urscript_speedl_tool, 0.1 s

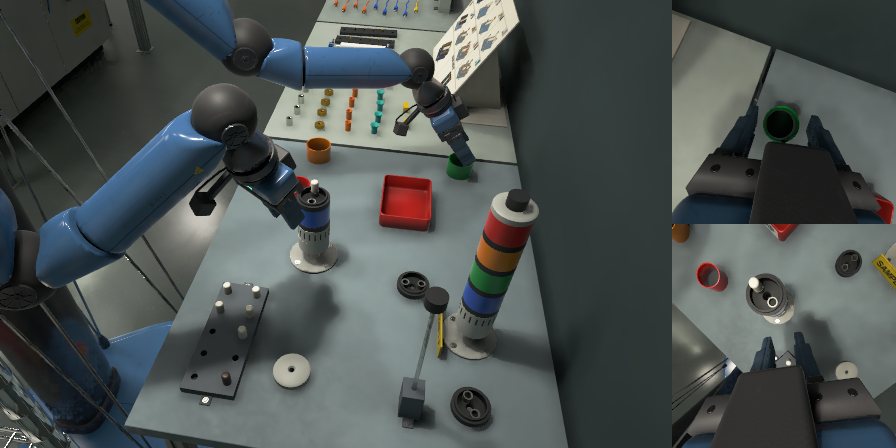R -65 517 567, 26 92 28, 73 0 -68, 28. L 291 616 892, 59 81 0, 0 0 -100, 68. Base. Camera 1503, 2 69 72, 100 -2 0

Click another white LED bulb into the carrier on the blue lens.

speedl(in_tool([-0.227, 0.056, 0.029, -0.09, 0.01, 0.26]), a=5) # right
rq_move(178) # right
speedl(in_tool([0.000, 0.000, 0.000, 0.00, 0.00, 0.00]), a=5) # left
rq_move(71) # left
set_base([0.000, 0.000, 0.00])
